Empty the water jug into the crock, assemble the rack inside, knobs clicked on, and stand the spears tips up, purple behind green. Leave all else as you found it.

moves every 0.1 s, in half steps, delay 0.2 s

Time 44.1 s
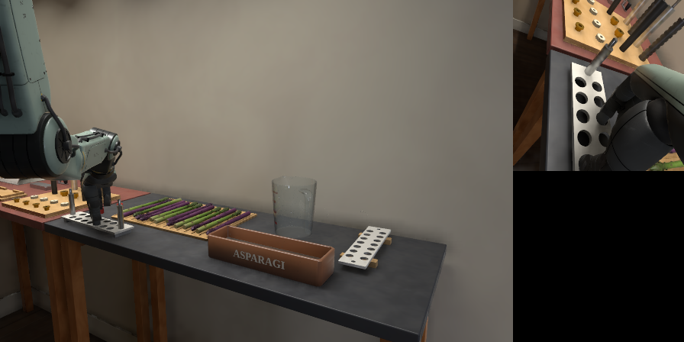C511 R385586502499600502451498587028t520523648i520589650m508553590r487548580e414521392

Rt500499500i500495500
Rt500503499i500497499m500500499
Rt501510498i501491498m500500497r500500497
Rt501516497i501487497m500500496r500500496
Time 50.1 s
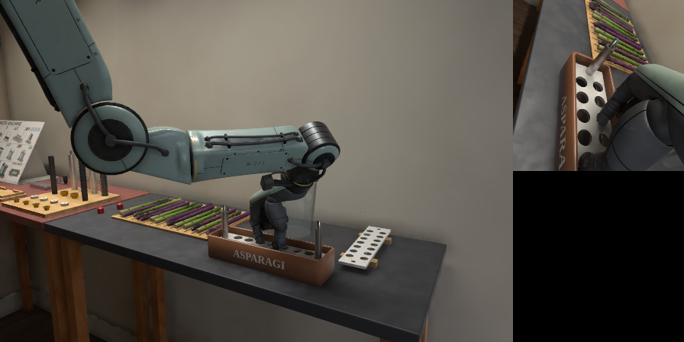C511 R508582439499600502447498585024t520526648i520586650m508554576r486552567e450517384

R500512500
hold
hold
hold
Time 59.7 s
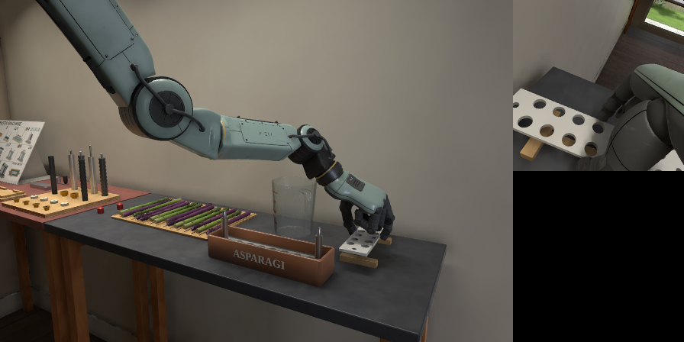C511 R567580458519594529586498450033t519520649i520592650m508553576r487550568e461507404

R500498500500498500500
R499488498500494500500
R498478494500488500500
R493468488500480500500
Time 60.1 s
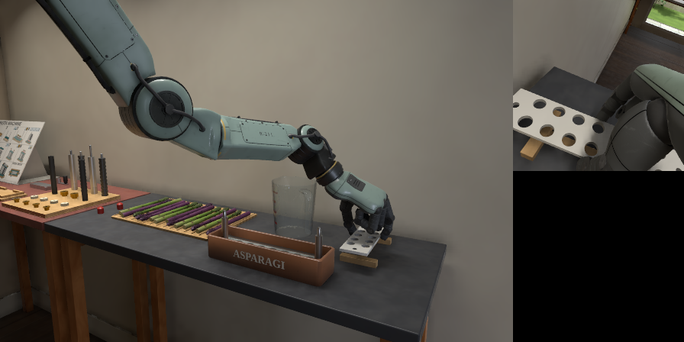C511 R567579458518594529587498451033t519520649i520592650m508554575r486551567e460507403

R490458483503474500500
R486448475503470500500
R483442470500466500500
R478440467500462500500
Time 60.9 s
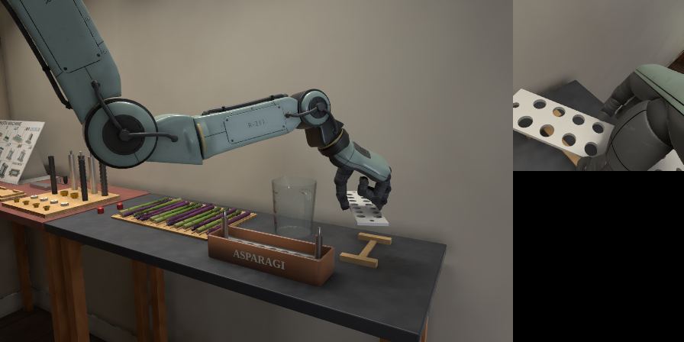C511 R559557447503594534600498496033t519520649i520592650m508554575r486551567e450516387

R456458471501462502500
R451470474501462502500
R444480479501462502500
R438492484500464503500
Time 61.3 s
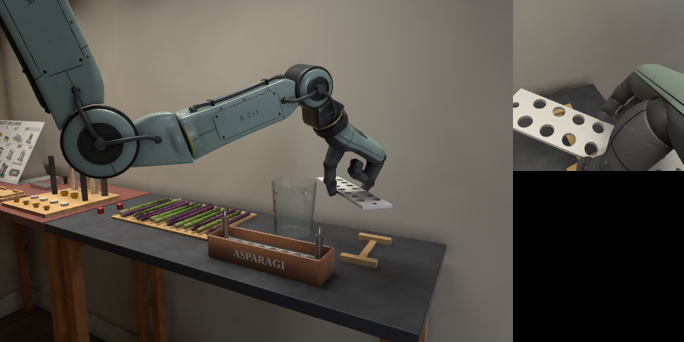C511 R548548440494594534597498524033t519520649i520592650m508554575r486551567e446518381

R436500488500464503500
R432510493500462503500
R430516497501462502500
R430522503501464502500
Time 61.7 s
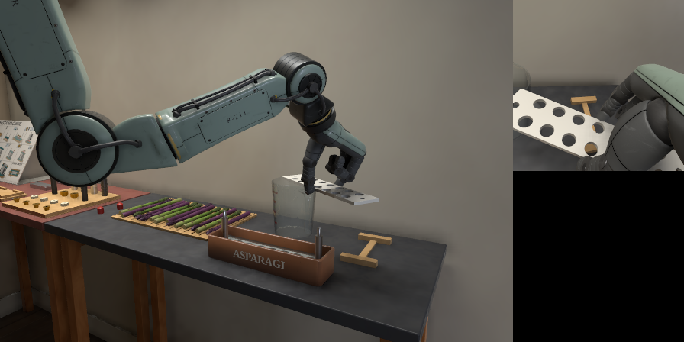C511 R534547437485594531587498550033t519520649i520592650m508554575r486551567e440520378

R429526505500464503500
R432532506500462503500
R438536507500464503500
R450536507500470503500
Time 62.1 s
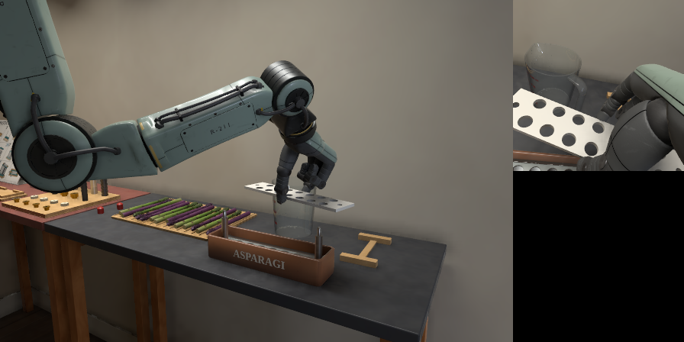C511 R518553438477594525569498572033t519520649i520592650m508554575r486551567e434522376

R465532506500474503500
R478526504501480502500
R486518501500486500500
R493510500
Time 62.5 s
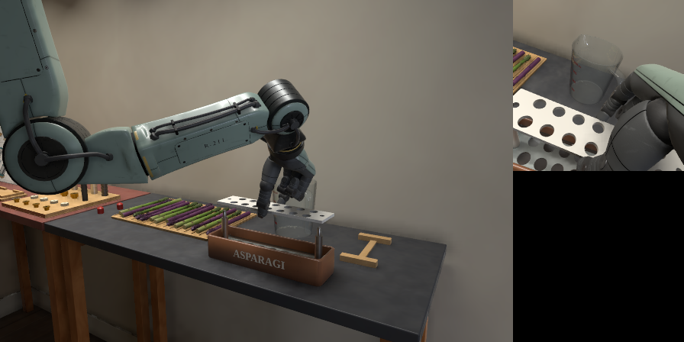C511 R510560439472594520554498584033t519520649i520592650m508554575r486551567e432522376

hold
hold
R500498500
hold
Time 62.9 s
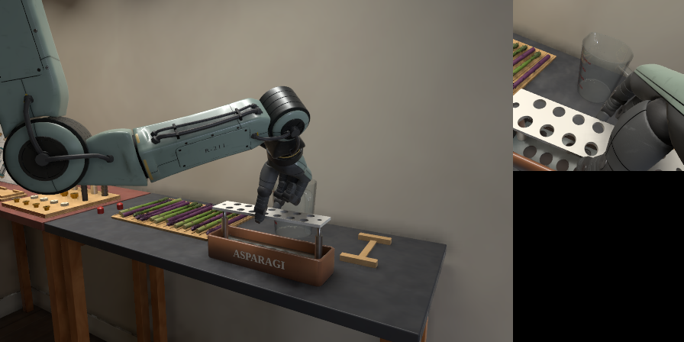C511 R509561439471594519551498586033t519520649i520592650m508554575r486551567e432522376

R500502500501502502500
R499504498
R499508498
R500512500
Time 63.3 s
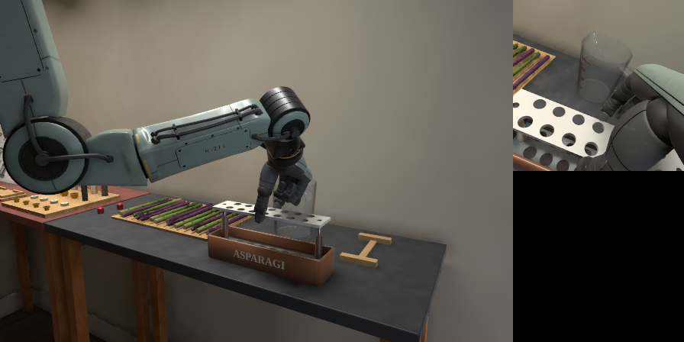C511 R509561439471594520552498585033t519520649i520592650m508554575r486551567e432522375

R500514500
R500514500
R500508500
R500502500
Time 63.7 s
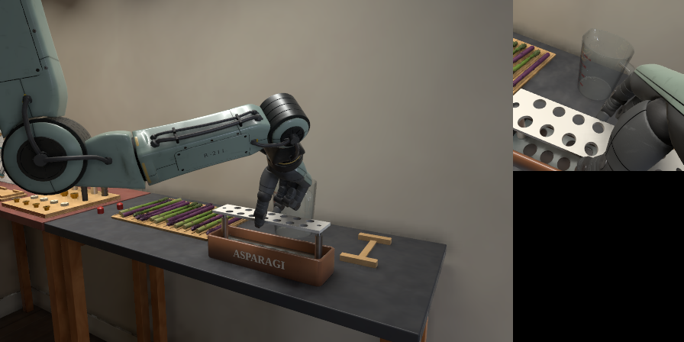C511 R509564439471594520552498585033t519520649i520592650m508554575r486551567e432522375

hold
hold
R500506500
R500510500
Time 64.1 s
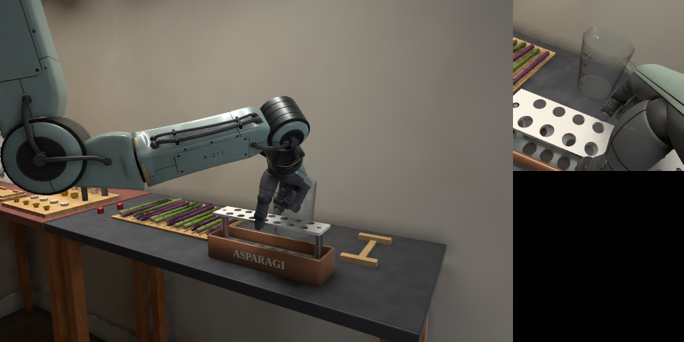C511 R509565439471594520552498585033t519520649i520592650m508554575r486551567e432522375

R500512500
R500510500
R500506500
hold
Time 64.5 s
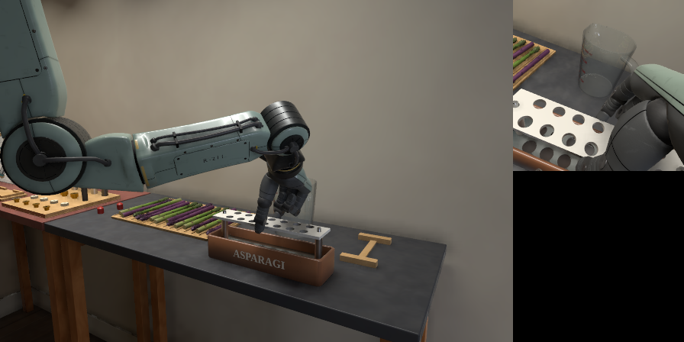C511 R509567439471594520552498585033t519520649i520592650m508554575r486551567e431522375

hold
Rt502512498i501488498
Rt500504500i500496500
Rt500499500i500501500
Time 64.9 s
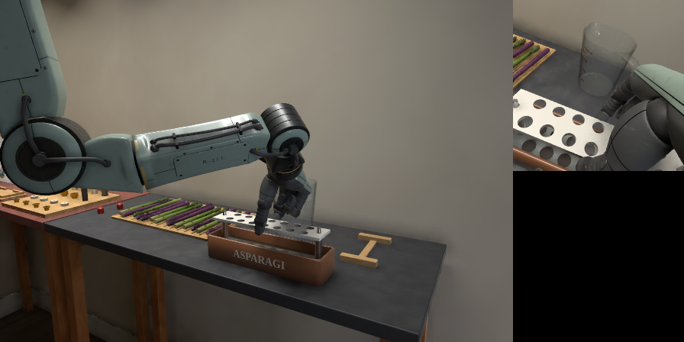C511 R509567439471594520552498585033t519520649i520592650m508554575r486551567e431522375

hold
Ri500501500
Rt500499500
Rt500497500i500503500
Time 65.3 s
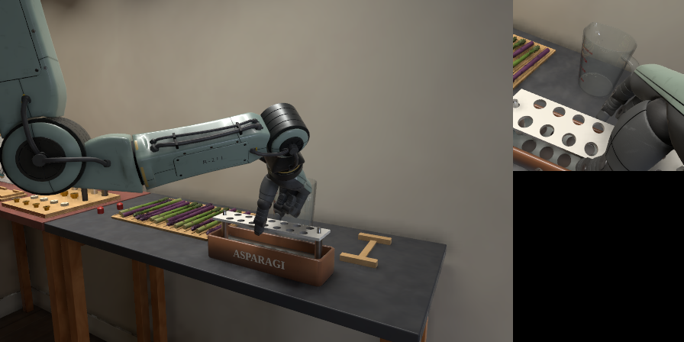C511 R509567439471594520552498585036t519519649i520594650m508554575r486551567e431522375

Rt500493500i500507500m500499504r500499504
Rt500494500i500506500m500499507r500499506
Rt500497500i500502500m500500507r500499507
Rm500500507r500499507
